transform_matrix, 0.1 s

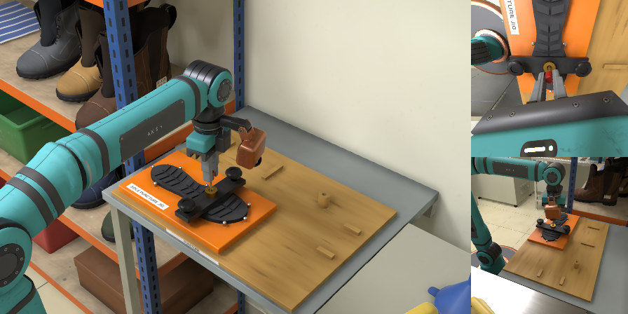R 510 137 119, 0 0 -100, 91 42 0, 14. Camera -135 -809 981, 49 65 -58, 79 -61 -1
matrix: -0.415 0.910 0.000 0.510 0.910 0.415 0.000 0.137 0.000 0.000 -1.000 0.119; gripper: 0.014

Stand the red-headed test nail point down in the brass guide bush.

matrix: -0.415 0.910 0.002 0.510 0.910 0.415 0.001 0.137 0.000 0.002 -1.000 0.107; gripper: 0.000
